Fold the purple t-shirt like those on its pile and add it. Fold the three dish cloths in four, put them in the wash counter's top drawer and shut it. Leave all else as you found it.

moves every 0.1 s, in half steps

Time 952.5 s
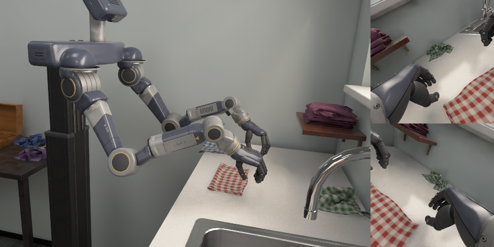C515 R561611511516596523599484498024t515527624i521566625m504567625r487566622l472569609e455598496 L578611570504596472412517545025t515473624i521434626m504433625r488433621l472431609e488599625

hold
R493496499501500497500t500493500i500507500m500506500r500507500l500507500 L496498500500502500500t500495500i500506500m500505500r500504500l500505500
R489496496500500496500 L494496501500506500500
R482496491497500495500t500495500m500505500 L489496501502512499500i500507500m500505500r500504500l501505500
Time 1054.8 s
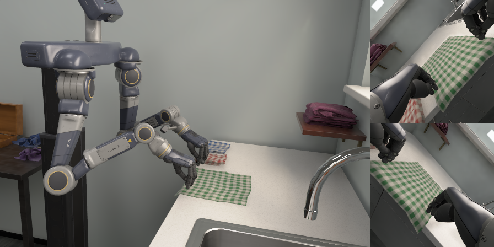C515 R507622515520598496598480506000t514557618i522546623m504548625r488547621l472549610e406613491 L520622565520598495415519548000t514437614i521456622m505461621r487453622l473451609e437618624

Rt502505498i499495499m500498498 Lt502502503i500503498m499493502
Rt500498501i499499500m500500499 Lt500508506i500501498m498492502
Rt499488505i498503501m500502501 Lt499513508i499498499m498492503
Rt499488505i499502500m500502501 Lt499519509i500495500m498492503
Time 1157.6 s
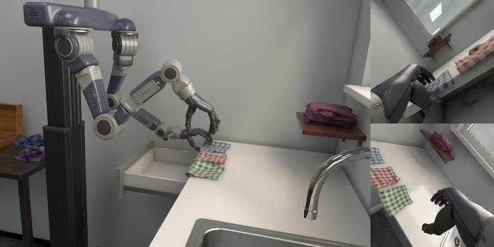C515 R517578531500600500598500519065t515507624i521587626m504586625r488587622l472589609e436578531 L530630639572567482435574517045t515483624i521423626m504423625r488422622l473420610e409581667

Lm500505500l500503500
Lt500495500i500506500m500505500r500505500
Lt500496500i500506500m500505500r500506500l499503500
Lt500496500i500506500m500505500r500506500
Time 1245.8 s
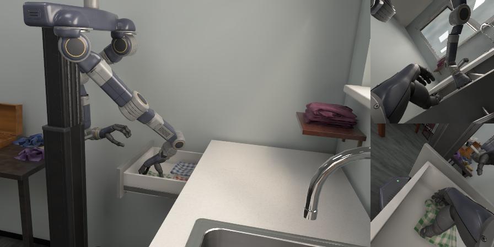C515 R467663605501600500403501524084t515496624i521598626m504594625r488591622l473593608e452565559 L429626639585547475455588513041t515481624i521425625m504425625r487424622l473423609e367552660

R500478496501500502500
R499472498t500497500i500503500m500507500r500510500l500508496
R499470498t500495500i500505500m500509500r500511500l499510496
R499468498r500510500
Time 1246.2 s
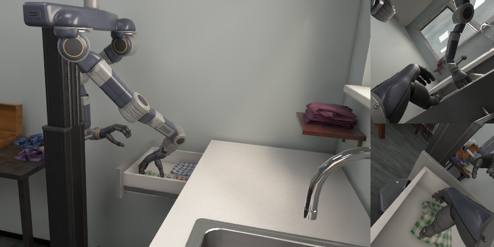C515 R467657604500600500403500525094t515492624i521602625m504601626r488600622l472600604e454566553 L429626639585547475455588513041t515481624i521425625m504425625r487424622l473423609e367552660

R501468497
R500470496501500502500
R499476498
R499482498
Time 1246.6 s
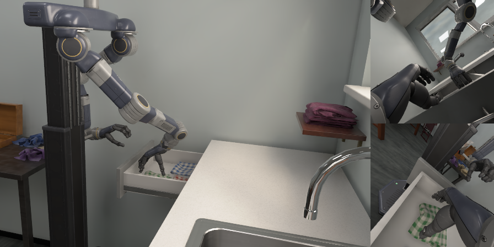C515 R468651604499600501403499525095t515492624i521601626m504602625r488603622l472601604e455565548 L429626639585547475455588513041t515481624i521425625m504425625r487424622l473423609e367552660

R499490498
hold
hold
R500500500t500504500i500500499m500496500r500497500l501497502
R502500499t500512500i500492499m500488500r500489500l501491504
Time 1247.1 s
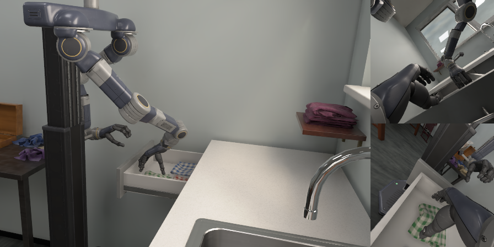C515 R468650604499600500403499525093t515493624i521600626m504602625r488602622l472601604e455565547 L429626639585547475455588513041t515481624i521425625m504425625r487424622l473423609e367552660

Rt500512500l501491504
R502500499t500511500i500493499m500488500r500490499l500492503
R504498498499500498500t500505500i500491500m500495500r500490500l500492502
R503498496t500505500i500495500m500495500r500496500
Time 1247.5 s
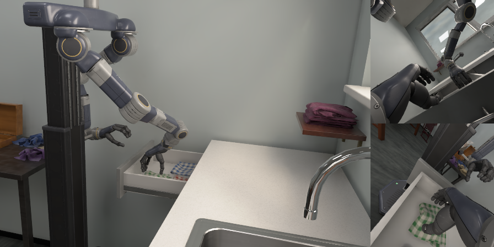C515 R469650604500600500403500525067t515507625i521589626m504587625r488588622l473589609e456565547 L429626639585547475455588513041t515481624i521425625m504425625r487424622l473423609e367552660

R503498496i500497500m500496500r500496500
R504500498t500499500i500501500m500499500
R504500498t500508500i500496500m500498500
Rt500501500i500498500m500499500
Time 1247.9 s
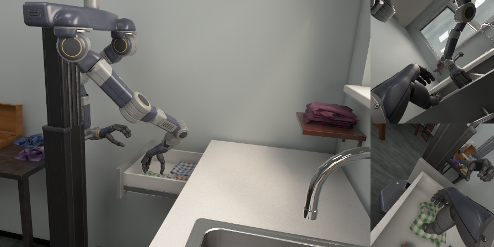C515 R470650603500600500403500525061t515509625i521586626m504585626r488585622l473586609e456564548 L429626639585547475455588513041t515481624i521425625m504425625r487424622l473423609e367552660

Rt500506500i500498500m500497500
Rt500498500m500499500
hold
Rm500501500
hold
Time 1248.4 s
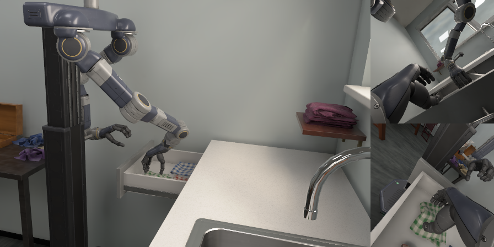C515 R470650603500600500403500525058t515511625i521584626m504583626r488584622l473586609e456564548 L429626639585547475455588513041t515481624i521425625m504425625r487424622l473423609e367552660

R496504497
R495508498
R490514498
R488520497
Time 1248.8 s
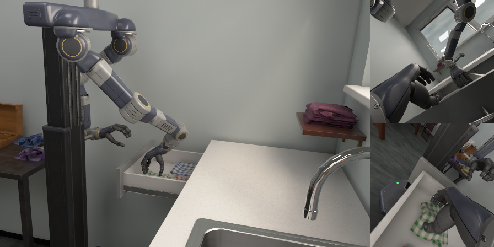C515 R468653603500600500403500525058t515511625i521584626m504583626r488584622l473586609e455565548 L429626639585547475455588513041t515481624i521425625m504425625r487424622l473423609e367552660

R489524496
R494524496500502500500
R497524499
R497524499
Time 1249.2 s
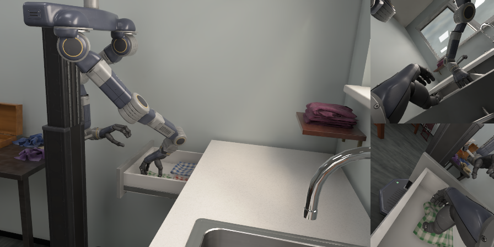C515 R467658603500600500403500525058t515511625i521584626m504583626r488584622l473586609e454566551 L429626639585547475455588513041t515481624i521425625m504425625r487424622l473423609e367552660

R498524501
R500524500
R500518500
R499512498
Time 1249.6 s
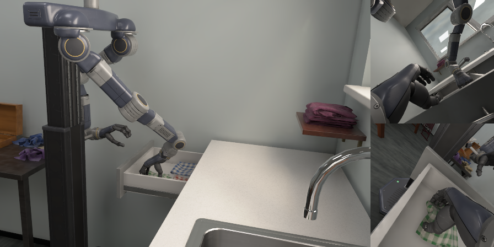C515 R467663603500600500403500525058t515511625i521584626m504583626r488584622l473586609e453566557 L429626639585547475455588513041t515481624i521425625m504425625r487424622l473423609e367552660

hold
hold
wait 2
R497502499
R497504499
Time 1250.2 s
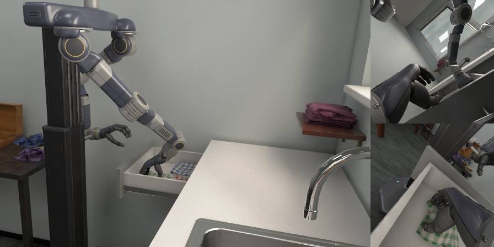C515 R467663603500600500403500525058t515511625i521584626m504583626r488584622l473586609e453566558 L429626639585547475455588513041t515481624i521425625m504425625r487424622l473423609e367552660

R499506498t500499500
R499506498
hold
hold
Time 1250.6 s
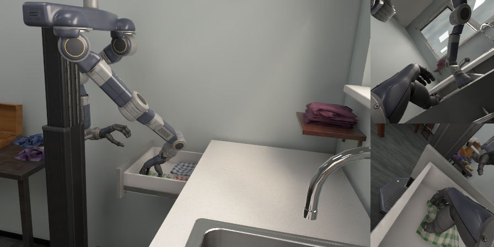C515 R467663603500600500403500525058t516511624i521584626m504583625r488584622l473586609e452566558 L429626639585547475455588513041t515481624i521425625m504425625r487424622l473423609e367552660

R498502496
hold
R498504496
hold
